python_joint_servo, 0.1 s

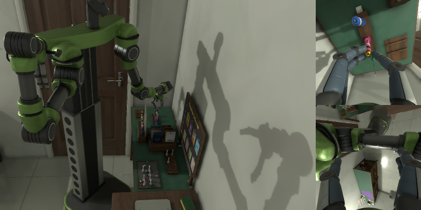R joints 58 78 109 4 108 -3, 188 -403 1669, -23 36 -90, 56 -71 -42, 126, tips 0 -75 146, 12 74 147, -12 74 147. L joints 81 16 67 -35 -102 -65, 87 658 881, 1 -3 -100, -95 -32 0, 11, tips 0 16 146, 12 -12 147, -12 -12 146. Torso joints 797. Base. Camera 1021 -940 2165, -42 71 -56, 83 55 9
right.servo_j([1.011, 1.357, 1.909, 0.068, 1.880, -0.060])
right.gripper.move(0.126)
right.move_thumb(0.000, -0.075, 0.146)
right.move_index(0.012, 0.074, 0.147)
right.move_middle(-0.012, 0.074, 0.147)
left.servo_j([1.422, 0.273, 1.162, -0.608, -1.777, -1.134])
left.gripper.move(0.011)
left.move_thumb(0.000, 0.016, 0.146)
left.move_index(0.012, -0.012, 0.147)
left.move_middle(-0.012, -0.012, 0.146)
torso.move(0.797)
base.move(0.000, 0.000, 0.000)

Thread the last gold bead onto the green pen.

left.gripper.move(0.035)
left.move_thumb(0.000, 0.030, 0.146)
left.move_index(0.012, -0.028, 0.147)
left.move_middle(-0.012, -0.028, 0.146)
